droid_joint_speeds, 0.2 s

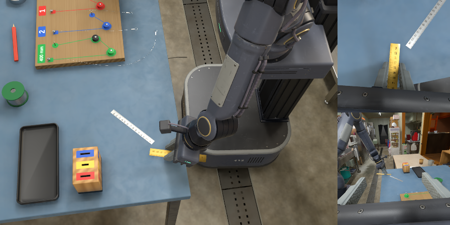R joints 20 25 8 99 60 85 52, 448 -112 300, -1 100 -7, 100 2 5, 110. L joints 26 24 -34 116 62 29 -120, 351 471 15, 42 -7 -90, -16 -99 0, 19. Torso joints 526. Camera 397 839 942, -5 -46 -88, -100 4 3

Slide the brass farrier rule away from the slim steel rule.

[0.00, 0.00, 0.00, 0.00, 0.00, 0.00, 0.00, 0.00, 0.04, -0.02, -0.02, 0.03, 0.07, -0.03, 0.04, 0.66, 0.000]
